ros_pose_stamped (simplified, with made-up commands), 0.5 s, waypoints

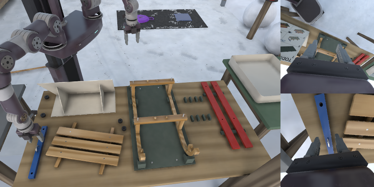R 125 -578 70, 0 0 -100, 86 50 0, 50. L 373 136 351, 1 0 -100, 72 69 1, 64. Base. Camera 813 -803 994, -24 63 -74, 92 40 3
right_pose: {position: {x: 0.1249, y: -0.5785, z: 0.0705}, orientation: {x: -0.498, y: -0.867, z: 0.002, w: 0.000}}
right_gripper: {position: 0.0502}
left_pose: {position: {x: 0.3728, y: 0.1359, z: 0.3506}, orientation: {x: 0.392, y: 0.920, z: 0.004, w: 0.005}}
left_gripper: {position: 0.0638}
base: {forward: 0.0000, left: 0.0000, turn_left: 0.000}

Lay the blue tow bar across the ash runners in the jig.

right_pose: {position: {x: 0.1237, y: -0.5776, z: 0.0201}, orientation: {x: -0.494, y: -0.869, z: 0.002, w: 0.001}}
left_pose: {position: {x: 0.3728, y: 0.1358, z: 0.3506}, orientation: {x: 0.392, y: 0.920, z: 0.003, w: 0.004}}
base: {forward: 0.0001, left: 0.0001, turn_left: 0.000}
